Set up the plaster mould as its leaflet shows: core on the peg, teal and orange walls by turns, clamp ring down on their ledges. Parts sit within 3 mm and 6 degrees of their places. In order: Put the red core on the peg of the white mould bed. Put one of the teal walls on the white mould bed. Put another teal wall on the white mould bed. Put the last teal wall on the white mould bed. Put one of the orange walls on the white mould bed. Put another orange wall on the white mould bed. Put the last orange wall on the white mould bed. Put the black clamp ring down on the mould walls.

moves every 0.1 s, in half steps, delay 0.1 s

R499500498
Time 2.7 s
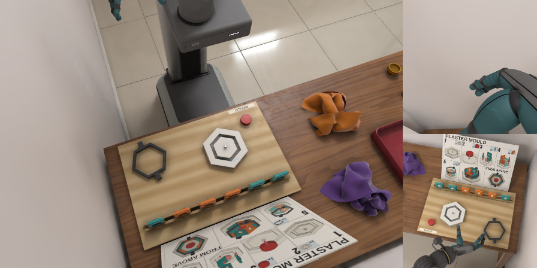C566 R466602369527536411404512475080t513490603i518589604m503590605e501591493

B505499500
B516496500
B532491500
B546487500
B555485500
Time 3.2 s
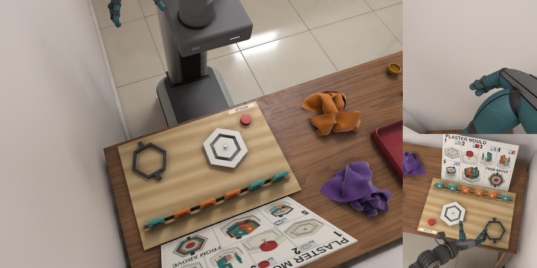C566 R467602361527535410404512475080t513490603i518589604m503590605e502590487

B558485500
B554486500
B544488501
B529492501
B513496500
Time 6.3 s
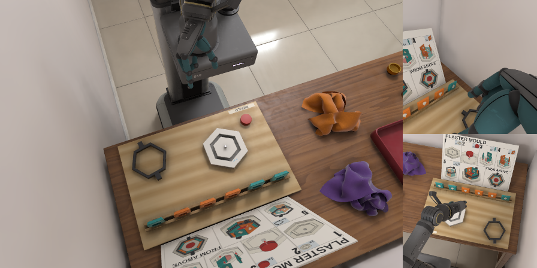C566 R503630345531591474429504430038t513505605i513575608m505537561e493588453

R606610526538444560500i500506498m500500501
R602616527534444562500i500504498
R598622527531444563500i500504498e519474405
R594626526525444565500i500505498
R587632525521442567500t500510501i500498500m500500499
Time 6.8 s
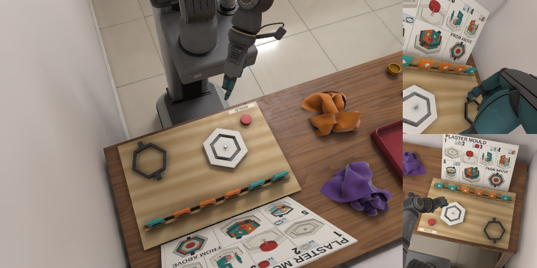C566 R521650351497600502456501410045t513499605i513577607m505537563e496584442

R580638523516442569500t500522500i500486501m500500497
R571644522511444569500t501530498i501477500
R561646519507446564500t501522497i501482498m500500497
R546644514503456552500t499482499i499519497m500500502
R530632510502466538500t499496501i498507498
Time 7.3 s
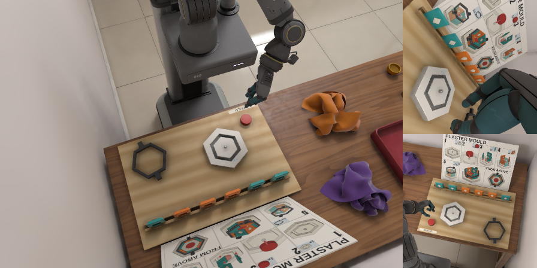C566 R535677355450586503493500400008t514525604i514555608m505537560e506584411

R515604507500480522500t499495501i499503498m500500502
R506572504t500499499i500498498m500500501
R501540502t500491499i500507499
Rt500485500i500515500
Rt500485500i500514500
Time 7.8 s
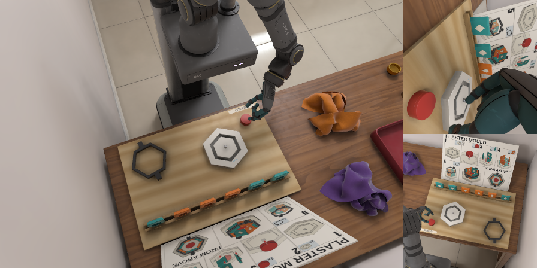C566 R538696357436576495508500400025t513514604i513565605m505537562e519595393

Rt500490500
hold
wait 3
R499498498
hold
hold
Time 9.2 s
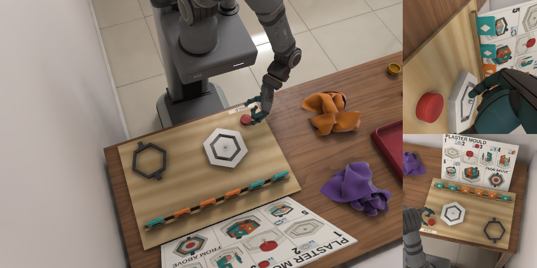C566 R538701357436577495508500400040t513503604i513575605m505537562e521597391

R500554500t500504500i500495500
R499542498t500504500i500495500
R499526498t500504500i500495500
Rt500504500i500495500
Rt500504500i500495500
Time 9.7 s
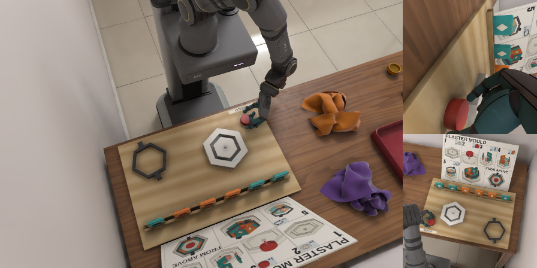C566 R538710357436576495508500400031t512508604i513568605m505537562e526604386

Rt500504500i500495500
Rt500504500i500495500
Rt500504500i500495500
hold
Rt501511499i501489498m500500498
Rt501519496i502482495m500500497
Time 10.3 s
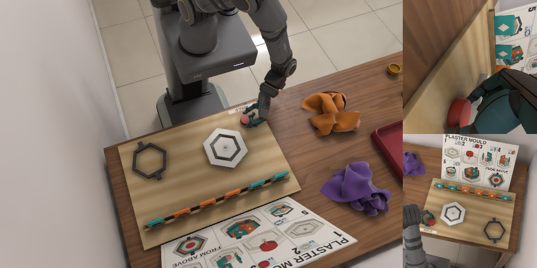C566 R538711357436577495508500400024t512512605i513561606m505537562e526604386

R498488501t502521496i503480494
R497474499t502523495i503479494m500500497
R493454492500496500500
R486442480500492500500m500500497
R469448458500484500500
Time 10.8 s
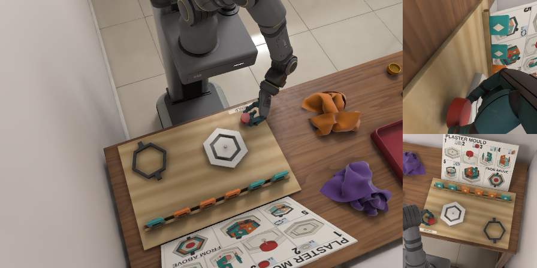C566 R538707356436577494509500400022t513514605i513560605m505537558e525602388

R452464437500478500500
R437482419500470500500m500500498
R429492409500466500500
R428498408500464500500
R432502412500464500500m500501498
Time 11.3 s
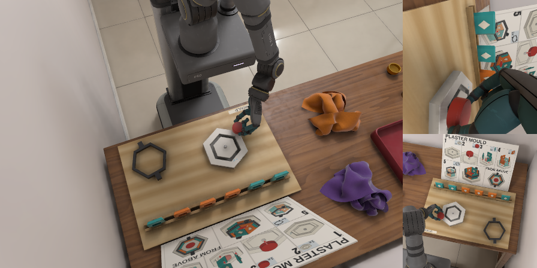C566 R527701341438577482528500404022t513514605i513560605m505537555e513594392

R446504431500472500500
R459504449500480500500
R476502471500488500500
hold
hold
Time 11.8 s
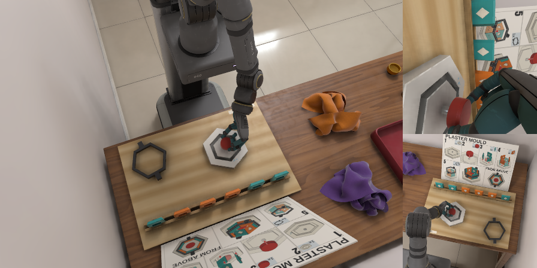C566 R519702331441577474541501409022t513514605i513560605m505538553e509593390

hold
hold
R498504501498500501500
R497510499496500501500
R499516498
R499520498
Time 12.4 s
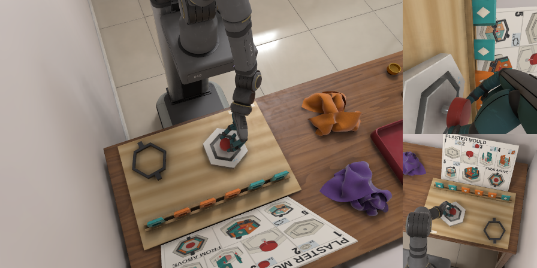C566 R519702330441576473542500409022t513514605i513560605m505538553e509594390

R500522500
R500522500
R500516500
hold
hold
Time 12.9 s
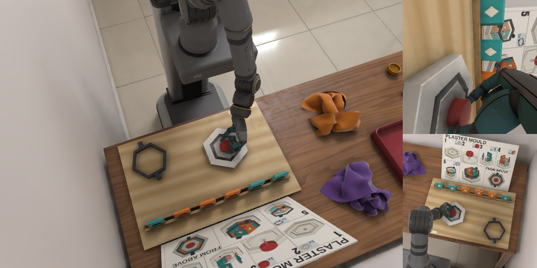C566 R519706330441576472542499409022t513514605i513560605m505538553e510597386

hold
Rt501511499i501489498
Rt501500500i500499500
Rt500499500i500501500
Rt500499500i500502500
Rt500498500i500502500
R499498498t500498500i500502500
R499490498t500492500i500509500m500499503
R499478498i500510500m500499506
R498460501t500496500m500499506
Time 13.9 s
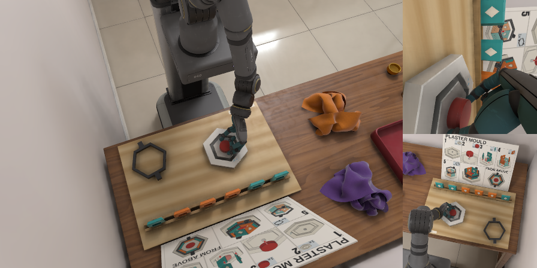C566 R519706330441576472542499409030t512509605i513565606m505537554e510597386

R498444501m500500505
R498432501m500500504
R500430500
R500446500
hold
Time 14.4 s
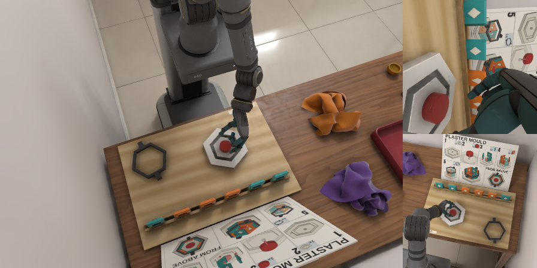C566 R519696330441576472542499409037t512505605i513573606m505536562e507590395

hold
hold
hold
Ri500501500m500500501
Rt500496500i501505500m499501510
Rt500491500i503510500m499510528
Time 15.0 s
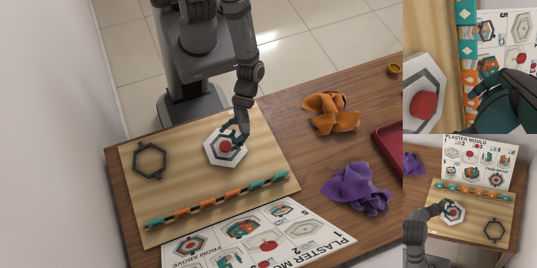C566 R519692331441576472542499409037t512505605i513574606m505536563e506588398

Rt500487499i504513499m498535540
Rt501488498i504509499m499546532
Ri502506498m499539515
Ri501503499m500525502
Rm500512500
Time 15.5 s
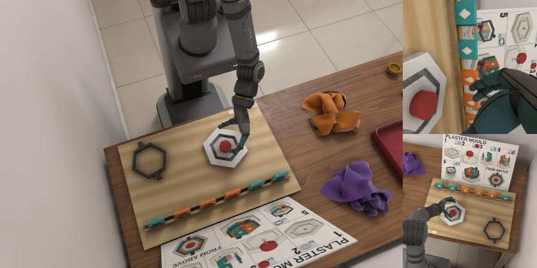C566 R519692331441576472542499409080t513490603i517588604m503581606e506588398

hold
R500494496503500497500t500510502i500491502m500493500
R507484491506502487500t500515502i500485502m500489500
R517468483513502473500t500516501i500485501m500489500
R536452471523504453500t500512500i500490500m500489500
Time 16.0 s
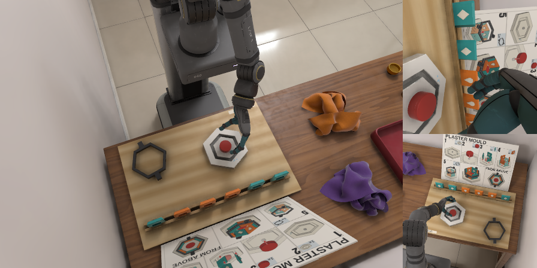C566 R520691330443578474542499409067t513500605i518578606m503580606e506588399

R554444458530504437500t499510500i500491500m500488500
R570454448533504425500t499512500i500490500m500488500
R580468440532504421500t500514500i500490500m500488500
R583484436531504419500i500489500m500488500
R584492434531504418500t501505499i500495499m500497499e403548402
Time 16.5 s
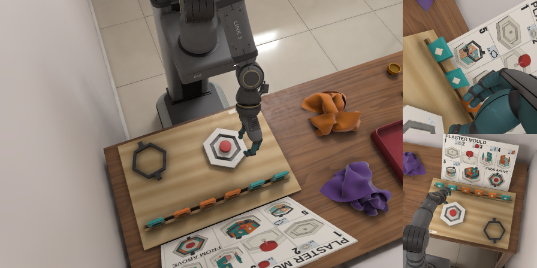C566 R532684323481598494539502408032t513518605i518563606m503563606e501586403

R584498434532506415500t500499500i500497500m500498500e373574386
R582496434531506413500t500500499i500497499m500498499
R583496436530506411500t501511497i500490498m500494499
R576504441529506414500t500502500i500498500m500497500
R564524450528506421500t500506499i500496499m500498499
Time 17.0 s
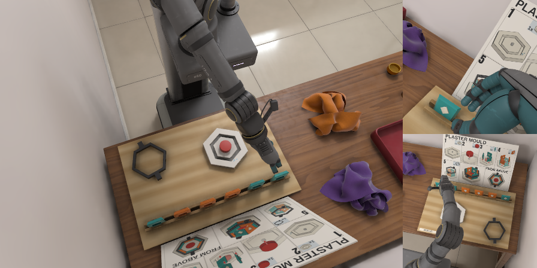C566 R551684311536592514536501407017t513525603i518553604m503556605e481600382

R547548461524504433500t499496502i500504501m500501501
R530576478517502455500
R515590490
R508582499505500490500
R503562501
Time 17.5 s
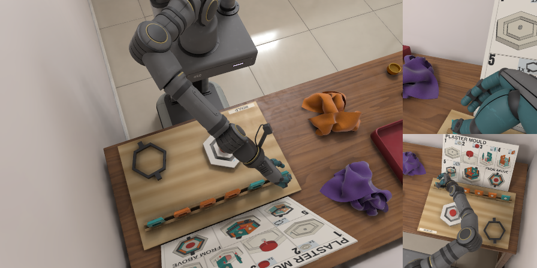C566 R560694305566571524534500406021t513522605i518556605m503557606e467630369

R501536502
hold
hold
hold
hold
hold
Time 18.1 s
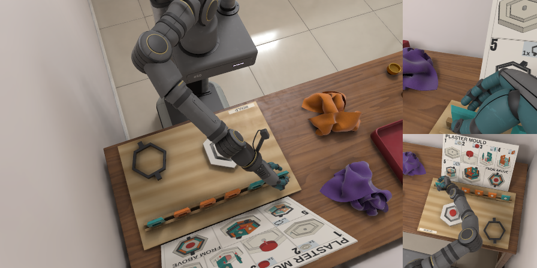C566 R560700305566571524534500406022t513522605i518556605m503557606e467636367

hold
R501498502
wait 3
Rt500509499i500493500m500492499
Rm500491499
Rt500507500i500493500
Rt500503500i500495500m500497500
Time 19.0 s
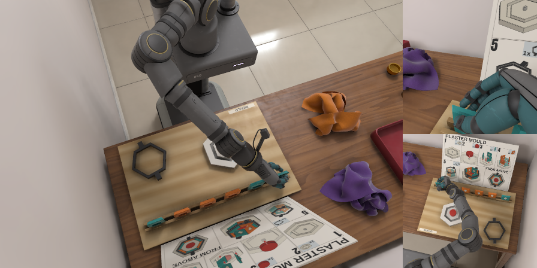C566 R560700305566571524534500406009t513529604i518551605m503550605e467636367

Rt500502500m500498500
Rt500504500i500497500m500497501
Rt501505499i500495499m500496500
Rt501506498i500494498
Rt501507497i500493497m500496498
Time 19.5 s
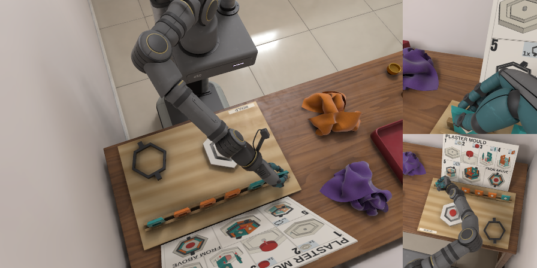C566 R560700305566571524534500406005t513529605i518547606m503548606e467636367

Rt501509497i500495498
hold
hold
hold
R500498500
R500486500
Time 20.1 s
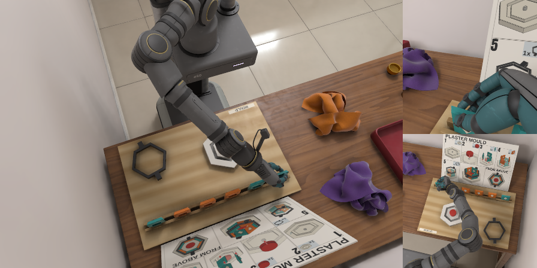C566 R560700305566571524534500406005t513529605i518547605m503547606e467636367

R500470500
R494440502500502500500
R483414506500506500500
R455398517498516501500
R425402529498526501500
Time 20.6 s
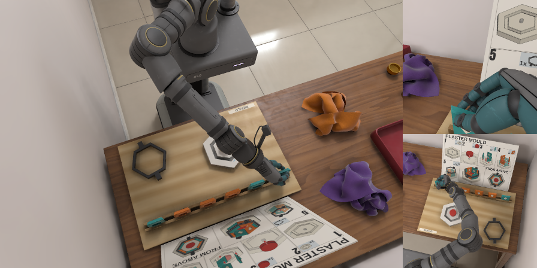C566 R559693305567571524533500406005t513529605i518547605m503547606e466631369

R397426539499538503500
R377454549501546502500
R366480553501550504500
R364494554501552504500
R370508552501550504500
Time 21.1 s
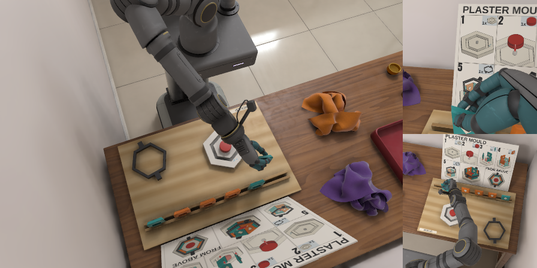C566 R541679312570572506509500400005t513529605i518547605m503547606e460608387

R381520548503544501500
R409544537503534501500
R438564524501522502500
R468568512
R487558505
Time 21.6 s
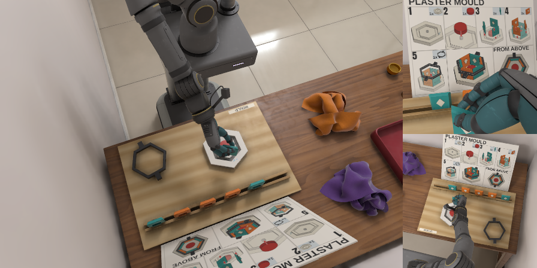C566 R518685320567573486480500402005t513529605i518547605m503547606e457601400

R494534500500502500500
hold
R499506498
hold
hold
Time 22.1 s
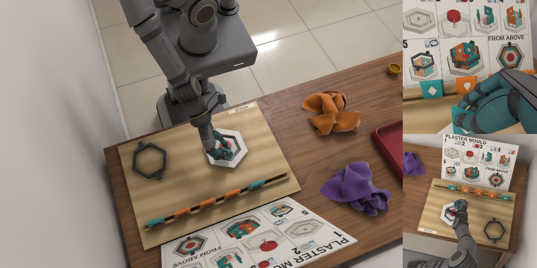C566 R517691321567573485479500402005t513529605i518547605m503547606e456603397

hold
R499506498500496500500
R501512497499492498500
R501518497
R501520497
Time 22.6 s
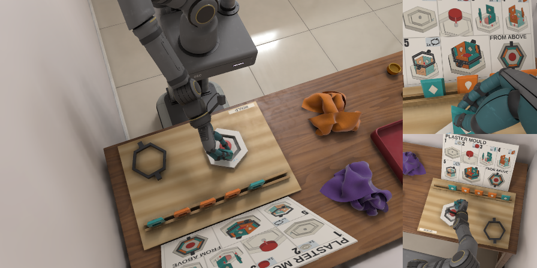C566 R517693320568572487481500402005t513529605i518547605m503547606e455605397

R499522498
R500522500
R500522500
R500518500
R500514500
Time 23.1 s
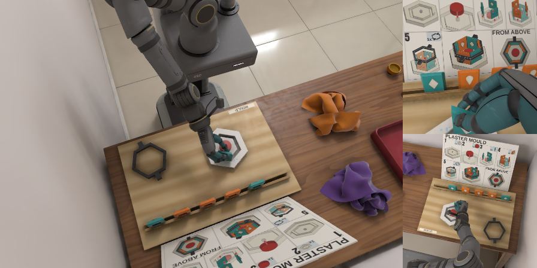C566 R517697320568572488482500402005t513529605i518547605m503547606e453609394

hold
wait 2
Rt500501500i499500500m500501500
R499498498i499500500m500501500
Rt500499500i500501500
Rt500499500m500501500
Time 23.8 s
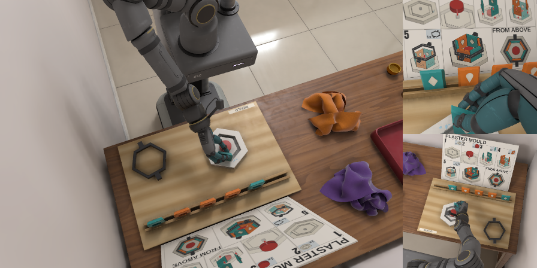C566 R517698320568572488482500402007t513528605i518548606m503548606e452610394

Rt500498500i501501500m500501500
R502496499t500498500i500502500m500502500
R500486500t500495500i500506500m500506500
R502472499t500495500i500508500m500508500
R501446497500498500500
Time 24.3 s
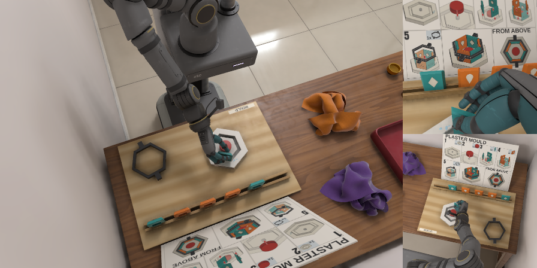C566 R517697320568572488482500402015t513525605i518552606m503552606e453610394

R508426493499494498500
R522424479499486498500m500501499
R541438461499474498500
R563462440499462498500i499500500
R580482422499450498500
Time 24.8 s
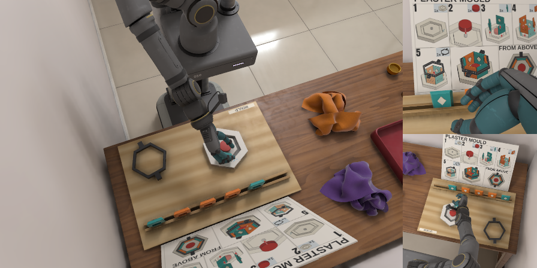C566 R521685317569572493491500400022t512522605i518557606m503557605e453605398

R589494413501444497500
R590504412501444497500
R578520423501452497500
R563542440500462500500
R541570463500476500500e530600444
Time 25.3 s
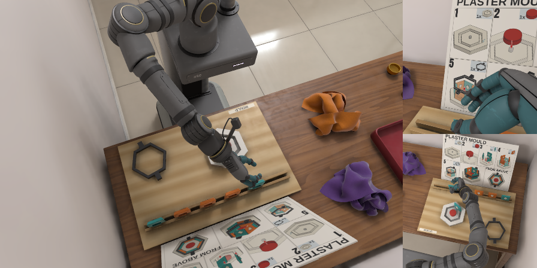C566 R538684302568571519526500403022t512522605i518557606m503557605e453627380

R523588481
R510584492
R501564497
R500538500
R500518500500500500500
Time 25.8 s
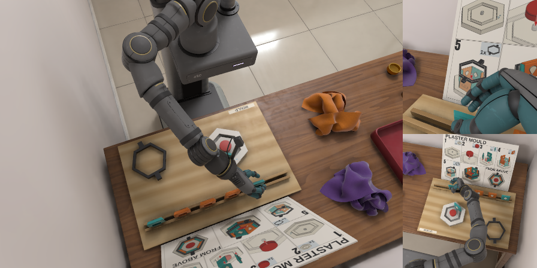C566 R542699298567571524534500406022t512522605i518557606m503557605e457643372

hold
hold
hold
Rt500509499i500494499m500494500
Ri500493500m500492500
Ri500493500m500492500
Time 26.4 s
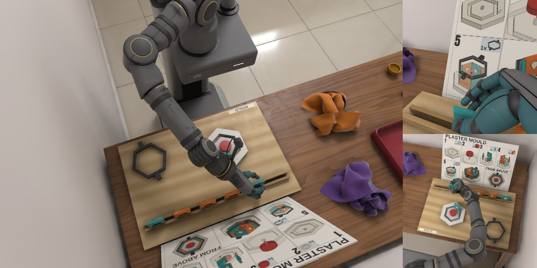C566 R542700298567571524534500406016t512525605i517554605m503554605e457644372

Ri500494500
hold
Rt500502500m501497500
Rt501504500i500496499m501496500
Rt501506500i500494499m501495500
